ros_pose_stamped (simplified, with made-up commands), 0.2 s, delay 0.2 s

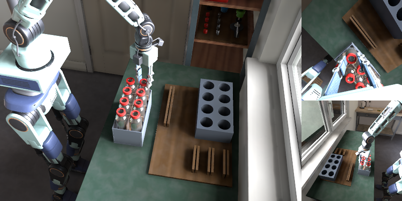R 456 91 188, 1 0 -100, 92 -40 0, 39. Base. Camera 669 -811 1101, -13 65 -75, 98 21 1
pose: {position: {x: 0.4557, y: 0.0906, z: 0.1878}, orientation: {x: -0.836, y: -0.549, z: -0.004, w: 0.000}}
gripper: {position: 0.0389}
base: {forward: 0.0000, left: 0.0000, turn_left: 0.000}

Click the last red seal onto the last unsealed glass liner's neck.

pose: {position: {x: 0.4560, y: 0.0915, z: 0.1914}, orientation: {x: -0.836, y: -0.549, z: -0.003, w: 0.001}}
gripper: {position: 0.0460}
base: {forward: 0.0000, left: -0.0001, turn_left: 0.000}
